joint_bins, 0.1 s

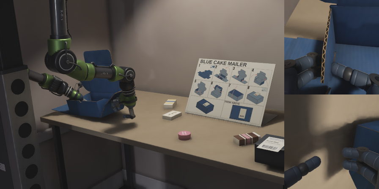R joints 10 -13 88 -1 -67 -99, 384 -188 827, 11 61 -78, -8 79 61, 34, tips 0 -26 129, 12 25 131, -12 25 131. L joints -4 -13 74 69 -35 28, 466 155 800, 70 9 -71, 6 -100 -6, 0, tips 0 5 125, 12 -8 131, -12 -7 129. Torso joints 798. Base. Camera -941 -1448 1423, 74 62 -26, 62 -78 -7

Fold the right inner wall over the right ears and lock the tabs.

128 128 128 128 128 128 69 128 128 128 128 128 128 128 128 128 126 128 129 127 131 128 0 128 128 128 128 128 128 128 128 128 128 128 128 128
